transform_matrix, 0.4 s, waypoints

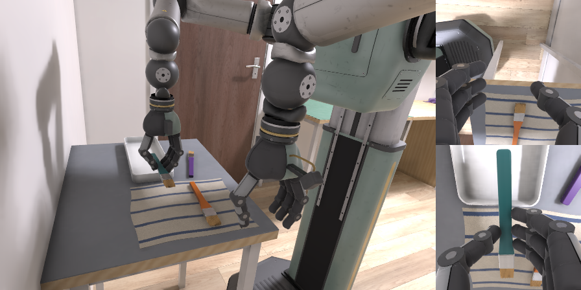R 476 -187 68, -1 0 -100, -100 4 1, 12, tips 0 -18 145, 23 12 147, 0 11 147, -23 11 147. L 413 141 102, 0 0 -100, 98 -19 0, 56, tips 0 38 145, 23 -36 147, 0 -36 147, -23 -36 147. Base. Camera 712 416 380, -52 -77 -36, -84 53 9
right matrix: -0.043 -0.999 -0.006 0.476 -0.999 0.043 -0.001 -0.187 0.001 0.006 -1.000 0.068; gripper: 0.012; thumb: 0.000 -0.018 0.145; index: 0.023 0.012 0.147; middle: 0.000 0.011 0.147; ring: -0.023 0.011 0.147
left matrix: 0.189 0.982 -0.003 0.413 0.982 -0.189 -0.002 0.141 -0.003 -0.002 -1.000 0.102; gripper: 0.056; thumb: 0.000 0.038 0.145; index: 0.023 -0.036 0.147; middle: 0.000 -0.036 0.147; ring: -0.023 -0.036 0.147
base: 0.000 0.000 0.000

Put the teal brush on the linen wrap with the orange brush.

right matrix: -0.075 -0.997 -0.011 0.414 -0.997 0.075 0.006 -0.114 -0.005 0.011 -1.000 0.067; gripper: 0.000; thumb: 0.000 -0.007 0.141; index: 0.023 0.007 0.145; middle: 0.000 0.007 0.145; ring: -0.023 0.005 0.145
left matrix: 0.188 0.982 -0.002 0.413 0.982 -0.188 -0.003 0.142 -0.004 -0.002 -1.000 0.102; thumb: 0.000 0.037 0.145
